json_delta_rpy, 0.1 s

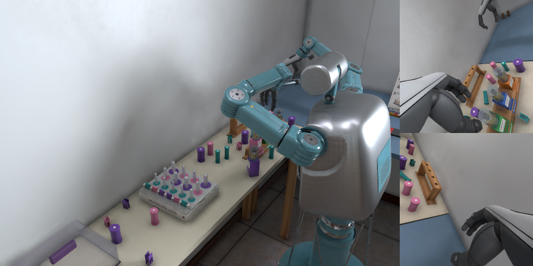R 535 -548 998, 0 0 -100, 89 46 0, 47, tips 15 16 124, 24 78 125, 6 77 125. L 414 -86 1038, 0 0 -100, -84 54 0, 47, tips 15 -16 125, 24 -78 125, 6 -78 125. Base. Camera -264 1300 1784, 53 -68 -50, -80 -60 -2

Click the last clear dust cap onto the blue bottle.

{"done": true}
